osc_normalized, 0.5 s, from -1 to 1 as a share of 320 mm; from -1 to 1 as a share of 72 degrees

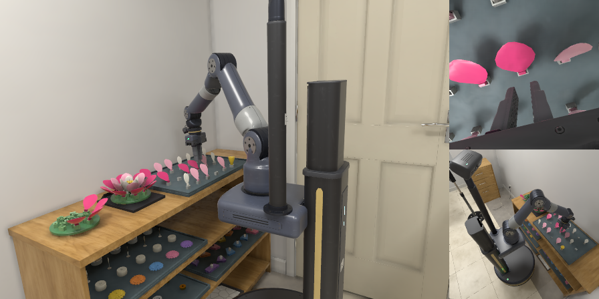R 504 -200 85, -7 0 -100, -1 -100 0, 20. Base. Camera -408 998 468, 52 -82 -22, -85 -52 -4

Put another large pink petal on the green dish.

[-0.001, 0.000, -0.126, 0.000, 0.001, 0.005, 0.64, 0.000, 0.000, 0.000]
